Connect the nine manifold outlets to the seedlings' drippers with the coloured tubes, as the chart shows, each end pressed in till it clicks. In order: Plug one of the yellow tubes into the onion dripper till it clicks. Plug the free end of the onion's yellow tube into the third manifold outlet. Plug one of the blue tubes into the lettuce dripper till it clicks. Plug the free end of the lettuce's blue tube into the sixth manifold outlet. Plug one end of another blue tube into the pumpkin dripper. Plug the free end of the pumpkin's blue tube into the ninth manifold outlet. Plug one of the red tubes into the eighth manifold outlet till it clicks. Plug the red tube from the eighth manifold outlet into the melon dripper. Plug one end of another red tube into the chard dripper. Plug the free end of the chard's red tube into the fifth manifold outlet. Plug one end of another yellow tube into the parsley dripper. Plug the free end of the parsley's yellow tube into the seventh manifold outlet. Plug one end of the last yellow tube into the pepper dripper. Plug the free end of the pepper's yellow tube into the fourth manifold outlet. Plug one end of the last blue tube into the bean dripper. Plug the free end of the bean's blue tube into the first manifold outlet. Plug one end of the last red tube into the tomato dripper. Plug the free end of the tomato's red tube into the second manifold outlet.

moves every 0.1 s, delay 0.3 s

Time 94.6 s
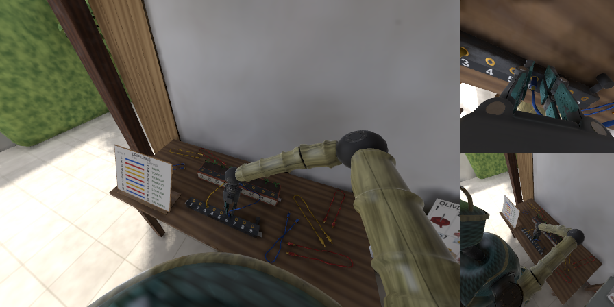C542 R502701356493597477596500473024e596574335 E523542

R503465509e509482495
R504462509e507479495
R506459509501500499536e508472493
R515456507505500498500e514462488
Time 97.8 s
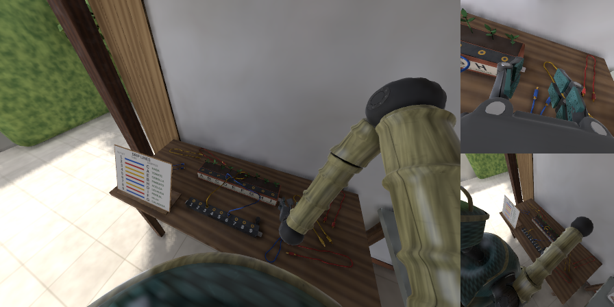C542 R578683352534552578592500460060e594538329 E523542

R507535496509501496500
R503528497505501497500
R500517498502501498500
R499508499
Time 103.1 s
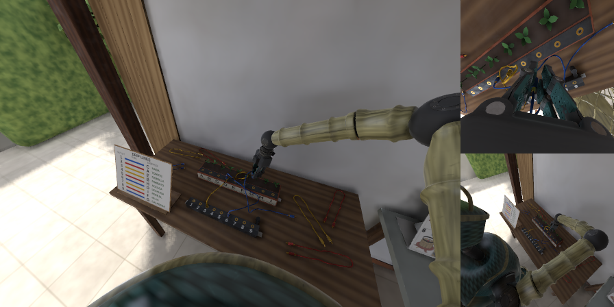C542 R538668390481598493530500405012e616542320 E523542

R501507500
hold
hold
R499500499
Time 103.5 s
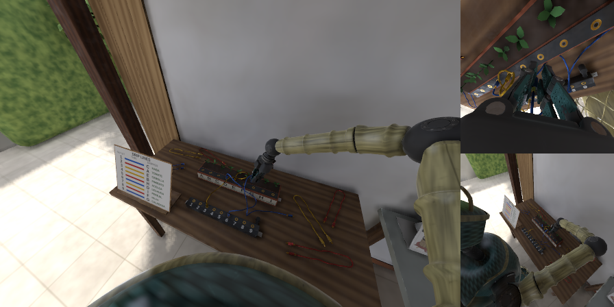C542 R538677391470595492525500403012e622556320 E523542

hold
hold
hold
hold
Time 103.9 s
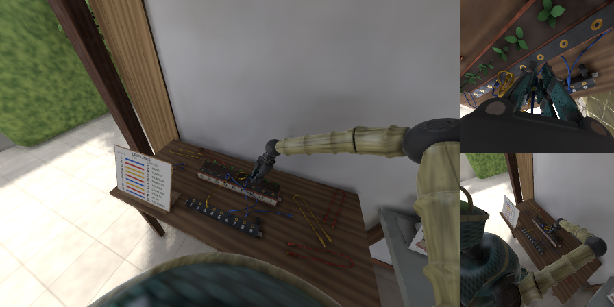C542 R538678390470595492526500403012e623556320 E523542

hold
hold
R508500502
R516501503500501501500
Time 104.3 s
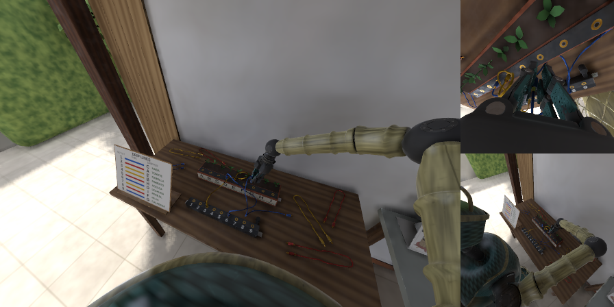C542 R538678390470595492526500403012e623556320 E523542

R521502504499501502500
R520503503499500502500
R508508501
R495514499
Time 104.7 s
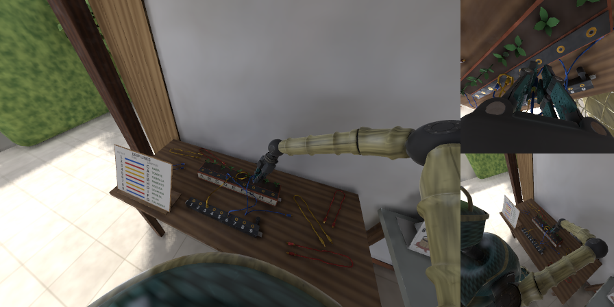C542 R543678391469595492525500403012e625557319 E523542

R492518499e497513504
R495518499e499515503
R497514498e498511503
R495509498e496504503
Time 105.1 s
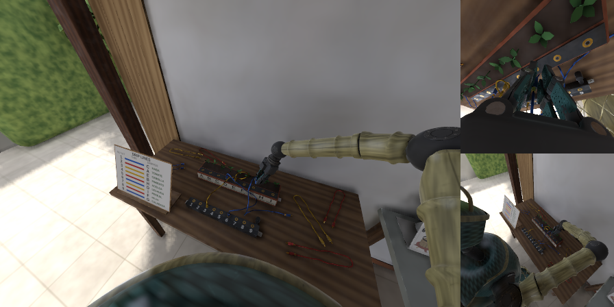C542 R545682392468594491525500403012e627561318 E523542

R495506499e497502502
R497505500e498504502
R500505500e499503501
R501504500
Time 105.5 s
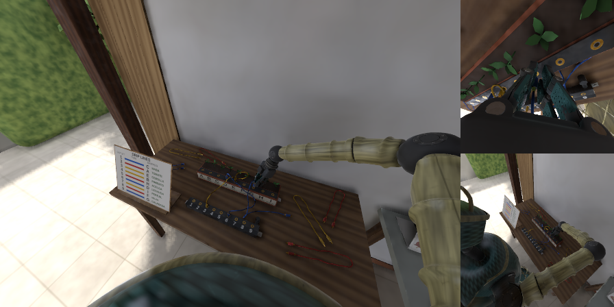C542 R543688391468594491525500403012e625566320 E523542

R500502500
R500501500500500500500
hold
hold
